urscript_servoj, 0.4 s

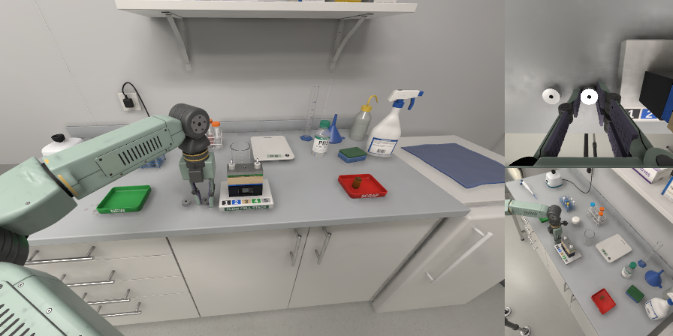R joints -49 110 78 107 68 95 -42, 676 -62 20, 0 0 -100, -31 -95 0, 24. Torso joints 574. Base. Camera 237 -34 421, 76 -32 -57, -39 -92 0
servoj([-0.8633, 1.9150, 1.3620, 1.8648, 1.1803, 1.6583, -0.7402])
rq_move(203)
set_torso([0.574])
set_base([0.000, 0.000, 0.0000])

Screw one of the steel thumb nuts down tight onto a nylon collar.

servoj([-0.8606, 1.9677, 1.3196, 1.8117, 1.1219, 1.6999, -0.7868])
rq_move(216)
set_base([0.000, 0.000, -0.0001])
